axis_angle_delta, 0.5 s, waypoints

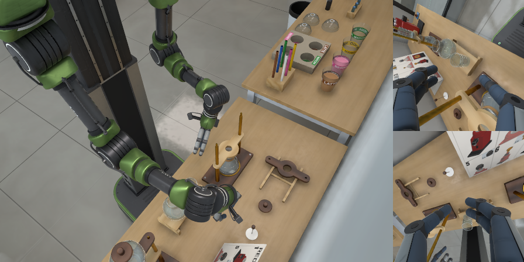R 592 -62 290, -2 16 -99, -15 -98 -16, 26, tips 0 -22 145, 12 21 147, -12 21 147. L 325 76 228, 18 -66 -73, -51 57 -64, 78, tips 0 48 145, 12 -47 147, -12 -47 146. Base. Camera 854 -381 1286, -45 39 -80, 71 70 -6

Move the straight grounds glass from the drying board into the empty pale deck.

right position: 0.0 0.0 0.0; gripper: 2.6; thumb: 0.0 0.0 0.0; index: 0.0 0.0 0.0; middle: 0.0 0.0 0.0
left position: -0.6 -3.3 -0.7; rotation: -0.42 0.33 0.85 36.9; gripper: 7.8; thumb: 0.0 0.0 0.0; index: 0.0 0.0 0.0; middle: 0.0 0.0 0.0
base: 0.0 0.0 0.0
